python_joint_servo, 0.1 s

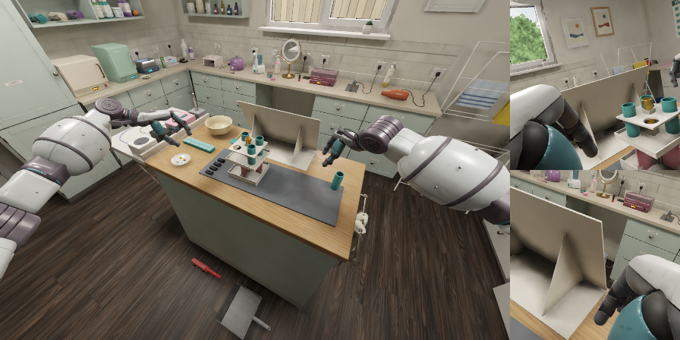R joints 57 60 -49 109 48 -61 65, 728 -289 167, 12 33 -94, 97 -24 4, 32, tips 21 22 153, 21 95 155, 9 54 93. L joints 66 47 -43 65 121 -68 -48, 802 310 213, -4 -56 -83, -60 68 -43, 27, tips 21 -25 153, 23 -91 155, 8 -54 93. Torso joints 554. Base. Head 0 43. Camera 131 0 649, 73 0 -68, 0 -100 0
right.servo_j([1.001, 1.040, -0.859, 1.896, 0.830, -1.061, 1.139])
right.gripper.move(0.032)
right.move_thumb(0.021, 0.022, 0.153)
right.move_index(0.021, 0.095, 0.155)
right.move_middle(0.009, 0.054, 0.093)
left.servo_j([1.149, 0.813, -0.748, 1.131, 2.113, -1.193, -0.830])
left.gripper.move(0.027)
left.move_thumb(0.021, -0.025, 0.153)
left.move_index(0.023, -0.091, 0.155)
left.move_middle(0.008, -0.054, 0.093)
torso.move(0.554)
base.move(0.000, 0.000, 0.000)
head.move(0.003, 0.750)

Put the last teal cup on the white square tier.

right.servo_j([0.917, 1.124, -0.820, 1.926, 0.792, -1.039, 1.297])
right.move_index(0.021, 0.094, 0.155)
right.move_middle(0.009, 0.054, 0.092)
left.servo_j([1.150, 0.812, -0.749, 1.129, 2.112, -1.194, -0.831])
left.move_index(0.022, -0.091, 0.155)
left.move_middle(0.008, -0.054, 0.092)
